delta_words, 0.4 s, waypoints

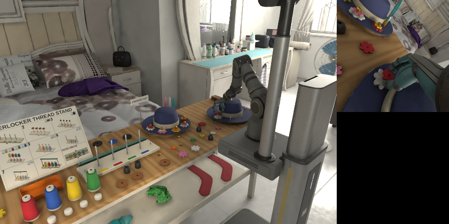R 329 714 1603, 0 100 0, -81 0 58, 31, tips 13 16 104, 20 59 105, 5 59 105. Base. Camera 784, -1 40 92, 100 2 0

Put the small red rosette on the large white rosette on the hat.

R right 1 down 8 close 15t501515497i499493498m500494498 B500500500
